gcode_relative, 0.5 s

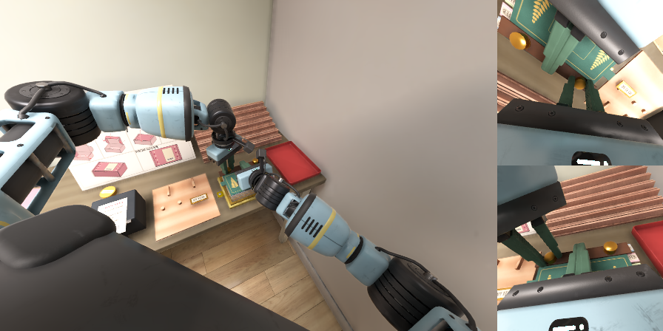R 579 205 74, 63 69 -36, 74 -67 2, 0. L 538 245 77, 1 1 -100, -95 30 -1, 21. Base. Head 22 47. Camera 197 28 515, 64 26 -73, 37 -93 0

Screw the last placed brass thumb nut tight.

T2 G91 G1 X-0.2 Y0.0 Z-10.0 A-0.4 B0.3 C-0.3 S0.0
